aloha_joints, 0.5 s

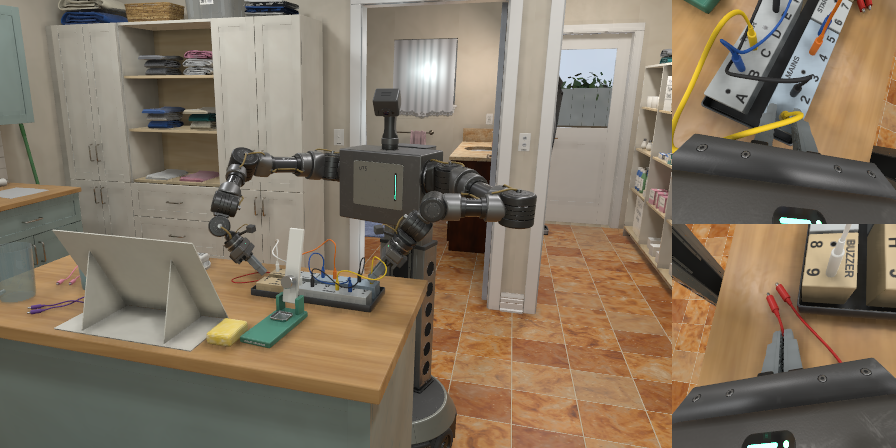R joints 99 27 -128 72 -43 58 23, 555 -191 20, -38 55 -74, 82 57 0, 3. L joints 84 59 -86 127 -53 -7 94, 489 210 65, 31 -53 -79, -87 -50 0, 22. Torso joints 725. Base. Camera 1796 1044 631, -78 -58 -25, -60 80 0
[1.464, 1.027, -1.500, 2.208, -0.928, -0.129, 1.638, 0.20, 1.733, 0.466, -2.237, 1.254, -0.754, 1.017, 0.406, 0.03, 0.725, 0.000, 0.000, 0.000]

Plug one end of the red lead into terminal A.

[1.644, 1.085, -1.421, 2.266, -1.059, 0.050, 1.765, 0.20, 1.897, 0.490, -2.317, 1.327, -0.619, 1.165, -0.018, 0.03, 0.725, 0.000, 0.000, 0.000]
